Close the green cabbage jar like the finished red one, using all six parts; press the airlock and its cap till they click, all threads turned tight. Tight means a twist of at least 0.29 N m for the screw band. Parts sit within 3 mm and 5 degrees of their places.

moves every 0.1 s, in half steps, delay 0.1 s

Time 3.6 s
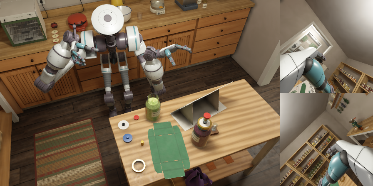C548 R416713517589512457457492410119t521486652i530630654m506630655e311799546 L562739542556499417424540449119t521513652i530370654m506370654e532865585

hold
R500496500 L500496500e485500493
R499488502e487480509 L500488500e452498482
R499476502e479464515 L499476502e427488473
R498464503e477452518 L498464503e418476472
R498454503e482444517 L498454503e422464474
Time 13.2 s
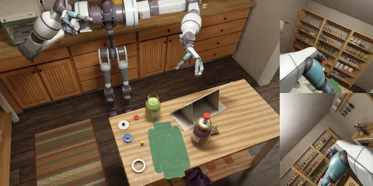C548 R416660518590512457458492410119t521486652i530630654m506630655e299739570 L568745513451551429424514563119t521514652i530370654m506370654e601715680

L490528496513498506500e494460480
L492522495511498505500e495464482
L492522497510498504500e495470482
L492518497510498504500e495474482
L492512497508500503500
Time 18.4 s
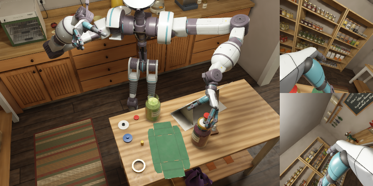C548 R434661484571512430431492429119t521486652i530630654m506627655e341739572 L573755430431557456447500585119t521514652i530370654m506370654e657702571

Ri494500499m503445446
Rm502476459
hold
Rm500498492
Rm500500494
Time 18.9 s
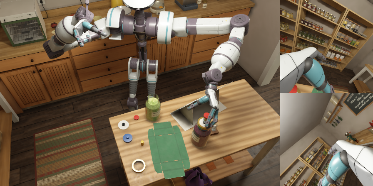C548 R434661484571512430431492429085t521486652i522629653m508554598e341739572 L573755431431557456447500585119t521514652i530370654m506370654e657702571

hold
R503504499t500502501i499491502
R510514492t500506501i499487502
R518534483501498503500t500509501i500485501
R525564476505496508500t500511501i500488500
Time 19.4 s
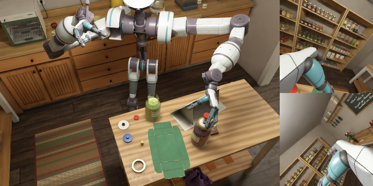C548 R435662484571512430430492429080t522488652i521622654m508554593e341740572 L573755431431557456447500585119t521514652i530370654m506370654e657702571

R527588472508494514500t500511501i500489500
R526598474510492521500i500490500
R524602477511488524500t500504498i500489500
R523604479514488523500t500506499i500489500
R521604478514488523500t499509499i500489500
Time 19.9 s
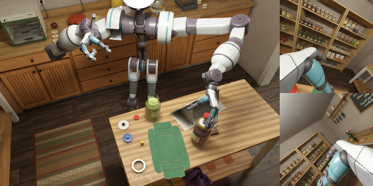C548 R442683477572526436436488424057t522502654i521603654m508554593e341747574 L573755430431557456447500585119t521514652i530370654m506370654e657702571

R524604477513490525500t500510500i501489500
R524604477513488525500t500511500i501490500
R524604477514488523500t500511500i500496500
R521604478514490523500t500512500i500497500
R520604480511490524500t500511500i500498500
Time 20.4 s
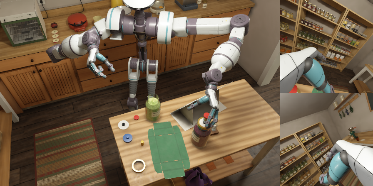C548 R447711472570547447447485416035t521517653i522588654m508554592e341752575 L573755430431557456447500585119t521514652i530370654m506370654e657702571

R522606481513488525500t500501500i500499500
R522606481513488525500t501507499i502489498m500500499
R520604480513490525500t500500501i500499500m500500501
R520606480511490524500t500504500
R522606481512490522500t500501500i499502501m500500501
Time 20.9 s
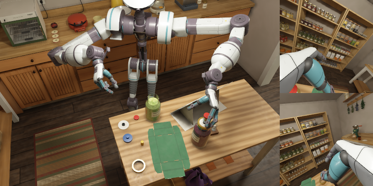C548 R452739467562567460459484410021t522527653i524582654m508554592e344757573 L573755431431557456447500585119t521514652i530370654m506370654e657702571

R519606481514490523500t500513498i501489498m500500497
R518604483513488525500t500502500i500501500m501500500
R518606483513488525500m500500501e518512479
R518608483513490525500m500500502e519514477
R517606485511490524500
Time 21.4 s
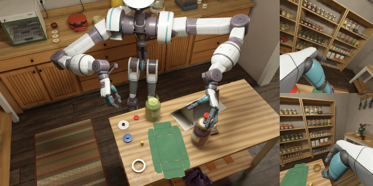C548 R457767463550582474471488405017t522532653i523583654m509554592e348762568 L573755430431557456447500585119t521514652i530370654m506370654e657702571

R517608485511490524500
R516608486511490524500
R517608487513490525500
R515610488513490525500
R515610488511490524500
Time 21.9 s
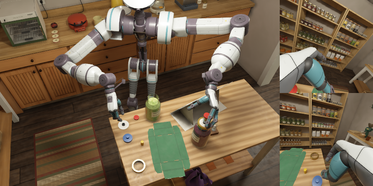C548 R460795460534593487482493402020t522530653i523586654m508554593e355767562 L573755430431557456447500585119t521514652i530370654m506370654e657702571

R512610489511490524500
R510606492510490521500
R508598495
R506588499
R500570500
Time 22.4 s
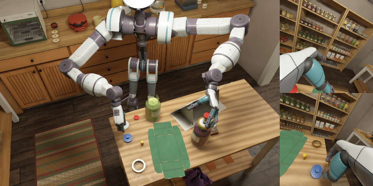C548 R463823458517598499491500400020t522530653i523586654m508554593e363773556 L573755430431557456447500585119t521514652i530370654m506370654e657702571

R500548500
R500524500
hold
hold
hold
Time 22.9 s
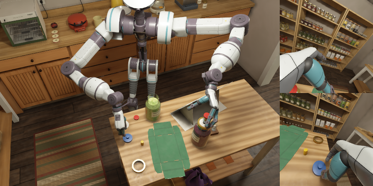C548 R463834458517598498490500400020t522530653i523586654m508554593e365778557 L573755431431557456447500585119t521514652i530370654m506370654e657702571

R505516492
R512534484t500502500i499500500
R518548483i500499500
R517546485500498500500t501510498i501492498m500500498
R511542490t500501500i500498500m500501500
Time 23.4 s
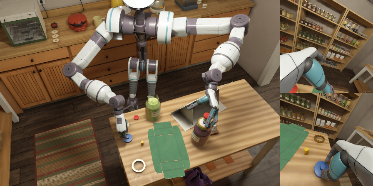C548 R465841455517598499491500400018t522531653i523585654m508554593e368781556 L573755430431557456447500585119t521514652i530370654m506370654e657702571

R507534497t500506499i500495499m500500499
R503518502t499496501i499504501m500500501
Rt500501500i500499500
Rt500496501i500502501
hold
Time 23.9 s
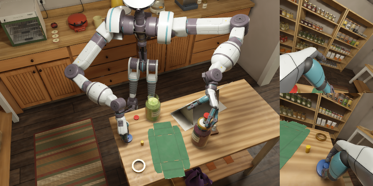C548 R467846454517598499491500400013t522535653i523583654m509554593e370784556 L573755431431557456447500585119t521514652i530370654m506370654e657702571

Rt500499501
Rt500503500i500497500
R498502499i500496500
R498502499t500504500
Ri500496500
Rt499499500i500496500
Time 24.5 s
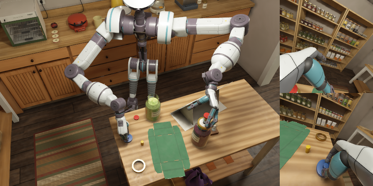C548 R467846454517598499491500400011t522536653i523580655m509554593e370784556 L573755431431557456447500585119t521514652i530370654m506370654e657702571

Ri501496500
Ri501496500
Ri500504500
Rt500496500i499510500
Rt500493500i498514499
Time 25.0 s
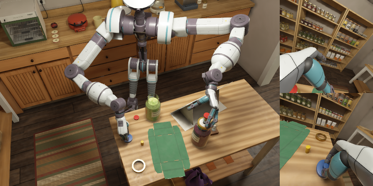C548 R467846454517598499491500400010t522535653i524577655m509554593e370784556 L573755431431557456447500585119t521514652i530370654m506370654e657702571

Rt500492500
Rt499493500i498507500
Ri499500501
Ri500497501
hold
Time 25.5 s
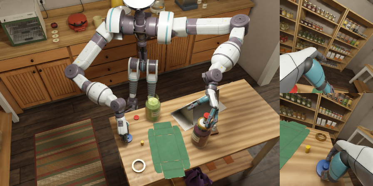C548 R467846454517598499491500400023t521528653i522590655m509554593e370784556 L573755430431557456447500585119t521514652i530370654m506370654e657702571

Rt500498501
Ri500497500
Rt500504500i501493499m500500499
Rt501509499i502489498m500499496
Rt500508499i501491498
Rt500503499i500495498m500500496
R500498500t500498500i499507501m500500503
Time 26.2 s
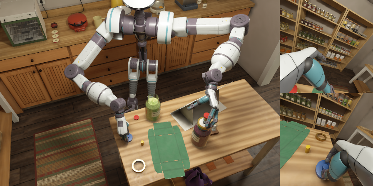C548 R467846454517598499491500400014t522532653i524579654m509554590e370784556 L573755431431557456447500585119t521514652i530370654m506370654e657702571

R498484499t500496501m500500503
R498466499m500500503
R494458501t500499500m500501502
R493464503
hold
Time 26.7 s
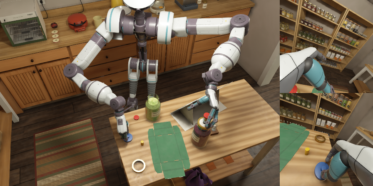C548 R466841454518598498491500400021t521529653i523586655m509554592e369781555 L573755430431557456447500585119t521514652i530370654m506370654e657702571

R500492500
hold
hold
R503518502t500501500i500498500
R505534503t500502500
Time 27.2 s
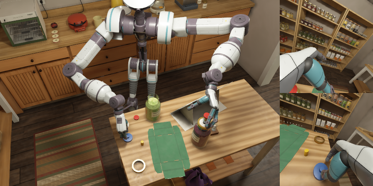C548 R465838454517598499491500400020t522530653i523586655m509554593e368780555 L573755430431557456447500585119t521514652i530370654m506370654e657702571

R507542504t500506499i500494499m500500498
R504532500t500502500i500499500m499500500
R503520499t500503500i500496500m500500499
Rt500498501i500502501m500500501
Ri500501500
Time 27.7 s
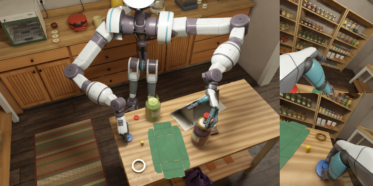C548 R467846455517598499491500400015t522533653i523583655m508554592e370784556 L573755430431557456447500585119t521514652i530370654m506370654e657702571

hold
Rt500502500i500497500
Rt500506500i500495500
hold
Rt500505500i501494500
Rt500499500i501495500
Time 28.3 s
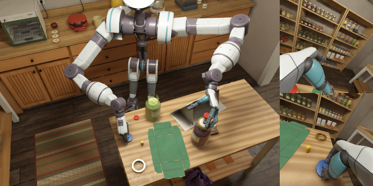C548 R467846455517598499491500400010t522537653i523579655m509554593e370784556 L573755430431557456447500585119t521514652i530370654m506370654e657702571

Ri501495500
Rt500504499i500497499
Rt501510498i501495498m500500497
Rt501515497i501491497m500499496
Ri502490497
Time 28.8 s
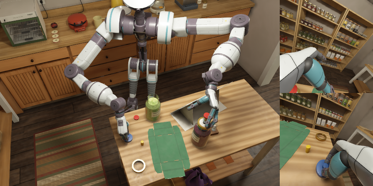C548 R467846455517598499491500400008t522537653i524576655m509554592e370784556 L573755430431557456447500585119t521514652i530370654m506370654e657702571

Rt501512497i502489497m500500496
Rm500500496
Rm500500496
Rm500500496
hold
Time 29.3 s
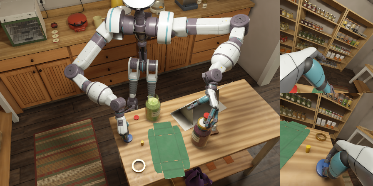C548 R467846455517598499491500400006t522539653i524576655m509554586e370784556 L573755430431557456447500585119t521514652i530370654m506370654e657702571

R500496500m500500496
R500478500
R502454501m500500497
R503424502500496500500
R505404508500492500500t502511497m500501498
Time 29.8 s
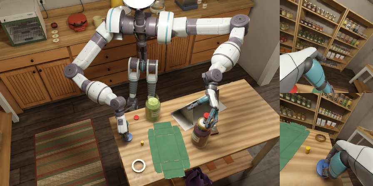C548 R467841455518598498491500400005t521539653i525576655m509554581e369782555 L573755430431557456447500585119t521514652i530370654m506370654e657702571

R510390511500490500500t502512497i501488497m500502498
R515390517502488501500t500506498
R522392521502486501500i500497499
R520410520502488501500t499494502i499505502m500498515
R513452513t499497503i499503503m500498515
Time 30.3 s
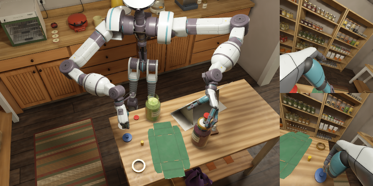C548 R470815458517598499500499400000t522549651i525566653m509556578e365770552 L573755431431557456447500585119t521514652i530370654m506370654e657702571

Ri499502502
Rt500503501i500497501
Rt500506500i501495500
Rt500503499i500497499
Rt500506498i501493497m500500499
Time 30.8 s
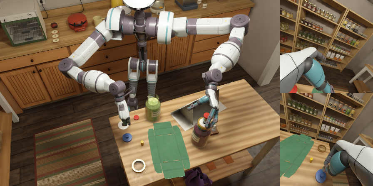C548 R472809459517599500503500400000t522548653i525568656m509554593e365767550 L573755430431557456447500585119t521514652i530370654m506370654e657702571

R493508496500502500500t500502499i500500499
R483520489500504500500t500493500i498513502
R475550484500508500500t500485500i497521501m500500501
R471582482498510499500t500483500i497520500
R475600484499512497500i498515498
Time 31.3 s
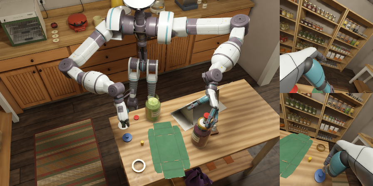C548 R469813458517599500500500400001t521542653i524572657m509554592e365768552 L573755431431557456447500585119t521514652i530370654m506370654e657702571

R483598489498512499500i499507499
R491580492498510499500
R497566498i500501500
R498540499
R499518502
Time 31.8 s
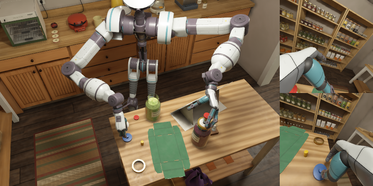C548 R465835455518598498492500400020t521530653i522586655m509554593e366778556 L573755430431557456447500585119t521514652i530370654m506370654e657702571

hold
hold
R503518499501502503500t500502500i500498500
R506536502t500503499i500497499m500500499
R509544501t501507499i501493499m500500497
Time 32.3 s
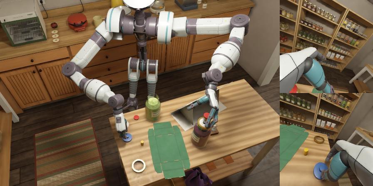C548 R465840455517599498491500400019t521530653i523585655m509554593e368781556 L573755431431557456447500585119t521514652i530370654m506370654e657702571

R506534499t500502500i500498500m500500499
R503520499t500504499i500496499m500500499
Rt500498501i500503501m500500502
hold
hold
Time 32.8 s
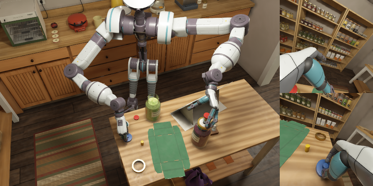C548 R466846455517599498491500400012t522535653i523581654m509554592e369783556 L573755430431557456447500585119t521514652i530370654m506370654e657702571

Rt500501500i500498500
Rt500505500i500494500
Rt500506500i500494500
Rt500506500i501494500
Rt500505500i501493500
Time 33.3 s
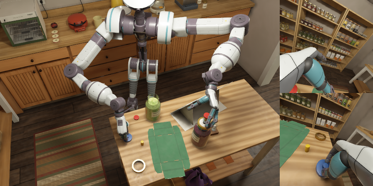C548 R466846455517599498491500400010t522537654i523578655m509554593e369783556 L573755430431557456447500585119t521514652i530370654m506370654e657702571

Rt500500499i501494500
Rt500503499i500497499
Rt500508497i501493497m500500497
Rt501514497i502490496m500499496
Rt501514496i502489496
Rt501513497m500500496
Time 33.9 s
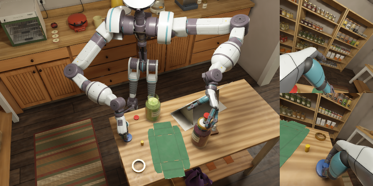C548 R466846455517599498491500400006t521538653i524575655m509554591e369783556 L573755430431557456447500585119t521514652i530370654m506370654e657702571

Rm500500496
Rm500500496
Rm500500496
hold
R500496500m500500496
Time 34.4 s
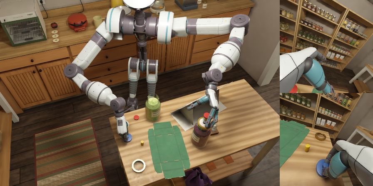C548 R466846455517599498491500400005t521539653i524575655m509554585e369783556 L573755430431557456447500585119t521514652i530370654m506370654e657702571

R500478500
R502454501m500500497
R503424502500498500500
R506404506500494500500t502512497m500501498
R510388511500490500500
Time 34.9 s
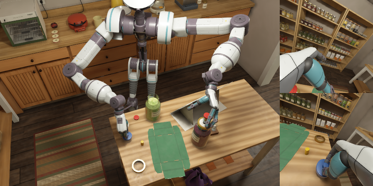C548 R466838455517599498491500400006t521539653i524575655m509554580e367780555 L573755430431557456447500585119t521514652i530370654m506370654e657702571

R515386517500486500500
R522388521502486501500m500501499
R528390527502486501500
R537394535503486499500
R544402542501486498500
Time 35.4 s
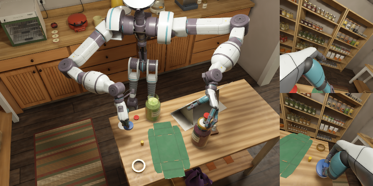C548 R470810460517599499501499400006t521539653i524576655m509555579e364766551 L573755430431557456447500585119t521514652i530370654m506370654e657702571

R552408549500486500500
R559416556502486501500
R565426562502486501500
R570436566503486499500
R575450572501486498500
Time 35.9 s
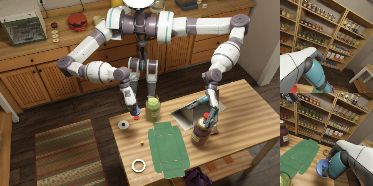C548 R484787473517599501513499401006t521539653i524576655m509556578e367757545 L573755430431557456447500585119t521514652i530370654m506370654e657702571

R579460574500488500500
R583478579502488501500e551500461
R583490579502486501500
R575510572503488499500
R564522560500492500500
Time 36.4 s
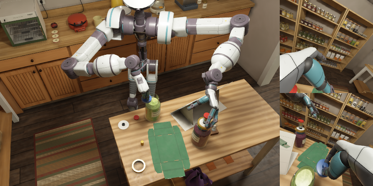C548 R504779492517599504525499403006t521539653i524575655m509556578e378755536 L573755430431557456447500585119t521514652i530370654m506370654e657702571

R544536542
R526538526501498498500
R510526511
R502508504
hold
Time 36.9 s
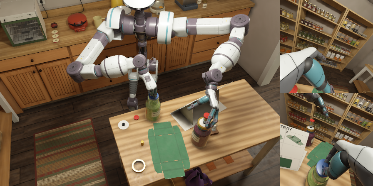C548 R515786501517598505528500404006t521539653i524575655m509556578e385760533 L573755430431557456447500585119t521514652i530370654m506370654e657702571

hold
R498510506
R496522510
R496530510
R498530503
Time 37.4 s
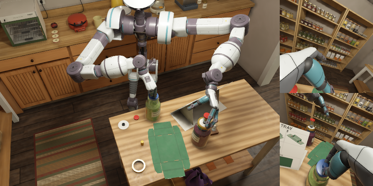C548 R515788502517598505528500404006t521539653i524575655m509556578e384761533 L573755430431557456447500585119t521514652i530370654m506370654e657702571

R500530500
R500530500
R500528500
R500524500
R498520499
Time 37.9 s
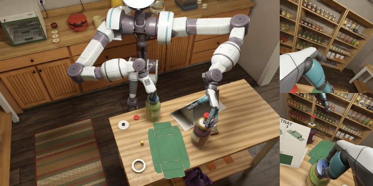C548 R515796503517598505528500404006t521539653i524575655m509556578e384765535 L573755430431557456447500585119t521514652i530370654m506370654e657702571

R500516500t503512497
R500510500
hold
hold
R500502500t501506499i501494499
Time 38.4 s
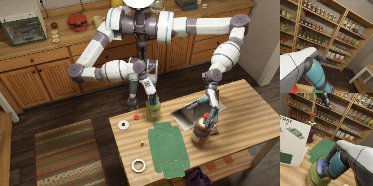C548 R515800503517598505528500404006t522539653i524575655m509556578e383767536 L573755430431557456447500585119t521514652i530370654m506370654e657702571

R500504500t499500500i500499500
Rt500499500i500501500
hold
Rt500499500i500501500
Rt500498500i500501500
Rt500495500i499504500
R500502500t500494500i499505499
R499484502t500493500
R499464502t500494500i499506500
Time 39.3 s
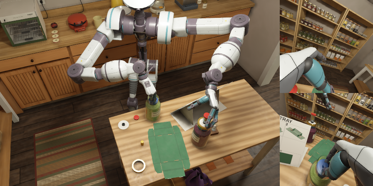C548 R515800503517598505528500404008t522538653i524576654m509556578e383767536 L573755431431557456447500585119t521514652i530370654m506370654e657702571

R500444500t500490501i499509501m500499504
R500440500m500499508
R500444500t500497500m500499511e509472487
R500456500t499500500m500499509
R500476500m500500506
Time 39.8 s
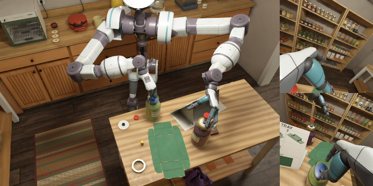C548 R514786503517598505528500404022t522528653i523586655m509554588e384760533 L573755431431557456447500585119t521514652i530370654m506370654e657702571

Rt500501500
Rt500501500m500501502
hold
hold
Rt500496501i499506501
Rt499483502i498519502
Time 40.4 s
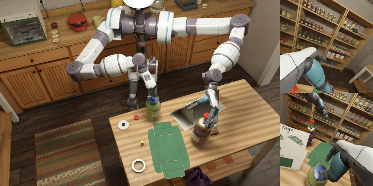C548 R514784503517598505528500404021t521530653i523587655m509555593e385759533 L573755430431557456447500585119t521514652i530370654m506370654e657702571

Rt500469501i499534500
Rt501466499i500535497
Rt501474497i501524496
Rt500484497
Ri500503499
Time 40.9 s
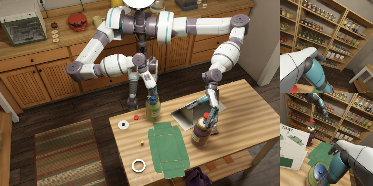C548 R514784503517598505528500404080t522491653i522628653m509555593e385759533 L573755430431557456447500585119t521514652i530370654m506370654e657702571

hold
R498498499t500506501i500498500
R490488496t500510501i499495501
R478480490t500512501i500493502
R456490484501502498500t500511500i500491501
R436510478500504496500t500510500i500490501
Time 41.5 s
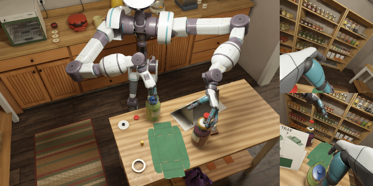C548 R513782502517598505528500404074t521496653i521625654m509555593e383757533 L573755430431557456447500585119t521514652i530370654m506370654e657702571

R425528476500506493500t500511500i500489500
R422538477501506491500t500510500i500490500
R425546476501506491500t500510495i500489500
R428550475500506493500t501511487i500489494
R432554476500506493500t502510484i501489488
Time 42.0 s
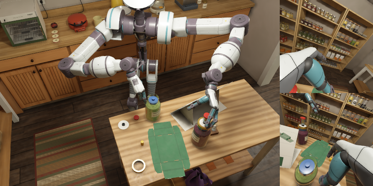C548 R495789496523597504524499403049t522512652i522608655m509555593e366762548 L573755431431557456447500585119t521514652i530370654m506370654e657702571

R434558477500506493500t502506487i503490483
R435560480501506491500t502506491i503491486
R435562480501506491500t500508495i502491492
R437564479498506492500t500506497i499501502
R442566480498506492500t500506498i499500502m500500498
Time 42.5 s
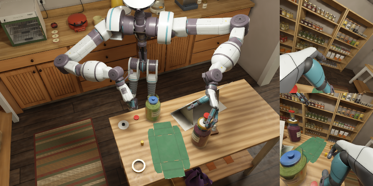C548 R478804491529596503519498402027t524526634i525590636m509555593e353768565 L573755430431557456447500585119t521514652i530370654m506370654e657702571

R444568481500506493500t500497500i500498499m499500500
R447570483500506493500t500500501i501498497
R450574482500506493500t500500501
R455578485499506490500i500498499m500500501
R459578486499506490500t500500499i500496499m501500500
